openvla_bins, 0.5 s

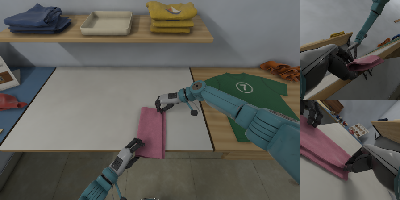R 52 51 710, -30 58 76, -94 -32 -13, 0, tips 17 38 126, 19 54 126, 4 50 126. L -42 214 596, 57 -7 82, -21 95 22, 36, tips 15 -20 124, 21 -71 125, 4 -71 125. Base. Head 0 50. Camera 606, 0 -65 -76

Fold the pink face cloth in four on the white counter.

128 128 128 128 128 128 0 128 128 128 128 128 128 128 128 128 127 129 125 128 128 128 53 128 123 128 128 134 128 128 134 128 128 128 128 128 128
